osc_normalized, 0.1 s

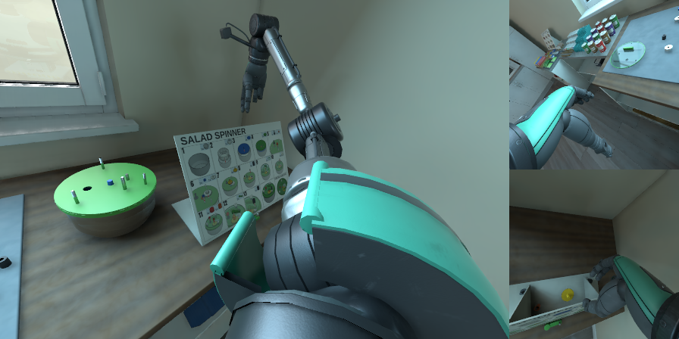R 355 -679 311, -19 37 -91, 39 -82 -42, 46, tips 15 16 124, 23 77 126, 6 77 125, -10 40 66, -21 39 59. L 388 429 212, 0 0 -100, -86 -51 1, 96, tips 15 12 123, 21 -106 124, 4 -106 125, -13 -107 122, -28 -104 102. Base. Head -69 28. Camera 123 -85 469, 21 -82 -53, -91 -36 19

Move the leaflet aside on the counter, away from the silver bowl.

[0.009, 0.040, -0.002, 0.032, 0.013, 0.106, 0.03, 0.000, 0.000, 0.000, 0.000, 0.000, 0.000, 0.000, 0.000, 0.000, 0.000, 0.000, 0.000, 0.000, 0.000, 0.000, 0.000, 0.000, 0.000, 0.000, 0.000, 0.000, -1.00, 0.000, 0.000, 0.000, 0.000, 0.000, 0.000, 0.000, 0.000, 0.000, 0.000, 0.000, 0.000, 0.000, 0.000, 0.000, 0.000, 0.000, 0.000, 0.000, 0.000]
